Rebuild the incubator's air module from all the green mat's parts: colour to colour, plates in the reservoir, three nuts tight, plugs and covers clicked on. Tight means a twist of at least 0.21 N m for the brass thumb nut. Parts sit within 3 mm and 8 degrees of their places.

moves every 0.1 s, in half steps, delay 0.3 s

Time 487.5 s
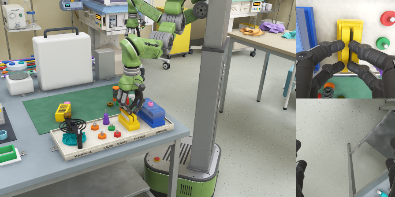C525 R480632751501600500466500406126t518426647i518574647m482574647r482426647e548594728 L487640523499600499414498450011t518515646i518487646m482488645r482513645e517591594

L486466595500492500500
L480478618502488499500
L477492628504486499500
L476504631504488499500
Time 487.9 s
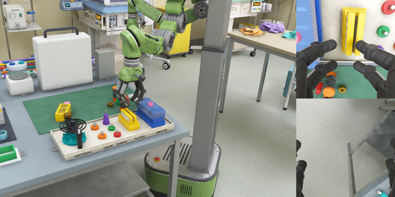C525 R480632751501600500466500406126t518426647i518574647m482574647r482426647e548594728 L486632531498600497415497447027t518522646i518479646m482479647r482521646e518589598

L477512628504488499500
L479520623506486498500
L482526611506488500500
L487532580504492500500
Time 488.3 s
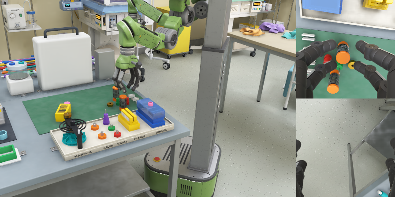C525 R480632752501600500466500406126t518426647i518574647m482574647r482426647e548594728 L480631559499600497421497439027t518522646i518479646m482479647r482521646e524592617

L493534545
L497522520
L500508506
hold
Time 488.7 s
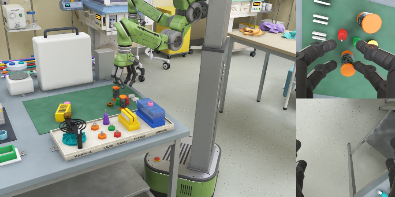C525 R480632752501600500466500406126t518426647i518574647m482574647r482426647e548594728 L477637579499600499425499433027t518522646i518479646m482479647r482521646e532596628

hold
L504518499
L504540500e503532501
L504554500e503534503
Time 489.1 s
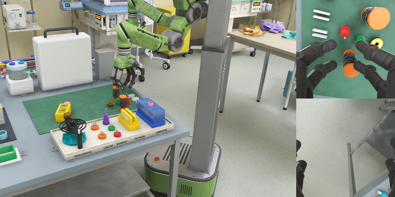C525 R480632751501600500466500406126t518426647i518574647m482574647r482426647e548594728 L477639581500600500425500433027t518522646i518479646m482479647r482521646e533598629

L502556499
L502542499500498500500
L503530501
L503514501
